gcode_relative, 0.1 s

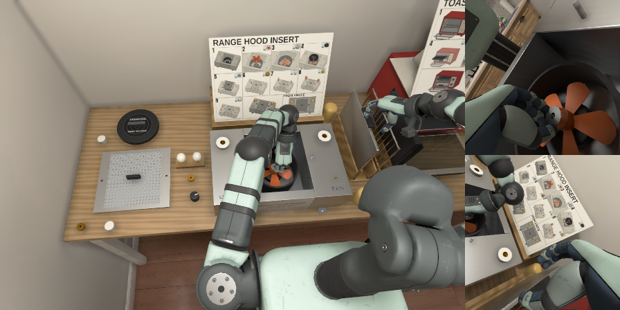R 460 -276 318, 1 1 -100, 90 43 1, 48, tips 12 9 105, 20 69 106, 5 70 105, -8 34 55. L 460 -23 75, 0 -2 -100, 99 -14 1, 9, tips 12 -29 103, 19 -59 106, 5 -42 101, -8 -36 47. Base. Camera 22 194 975, 48 -5 -87, -9 -100 1

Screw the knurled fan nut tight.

T1 G91 G1 X0.0 Y0.0 Z0.0 A0.0 B0.0 C0.0 S48.0
T2 G91 G1 X0.0 Y0.0 Z0.0 A0.0 B0.0 C0.0 S0.4
T2 M100 (thumb) 0.1 -1.7 -1.6
T2 M100 (middle) -0.1 1.3 -0.7
